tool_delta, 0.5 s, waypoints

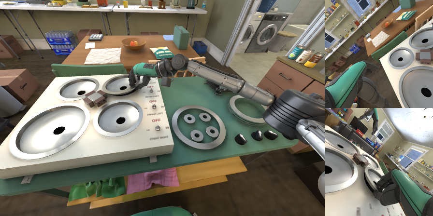R -105 313 421, -42 90 14, -88 -44 20, 2, tips 17 40 123, 20 58 126, 4 56 125, -12 61 121, -27 51 109. L -444 172 254, 0 100 0, 17 0 -99, 96, tips 15 12 123, 21 -106 124, 4 -106 125, -13 -107 122, -28 -104 102. Base. Head -10 33. Camera 1196, 3 73 69, 100 -4 0

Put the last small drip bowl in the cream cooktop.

R500500501500500500529t498480501i501509499m500510500r500509501l500515500 L500500500 B500500500
